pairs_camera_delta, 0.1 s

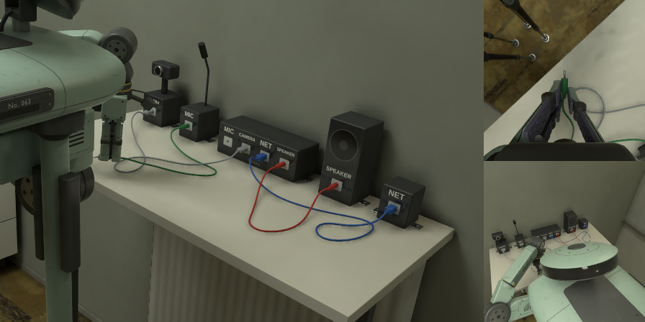R -296 -20 1370, -16 90 41, -14 -43 89, 10. Base. Camera 592, 11 -92 -38

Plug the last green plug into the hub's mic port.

position x=+28 y=-15 z=-10 rotation rx=+4.5 ry=+15.8 rz=+2.6 grip=-10 | base forward=+0 left=+0 turn_left=+0.0
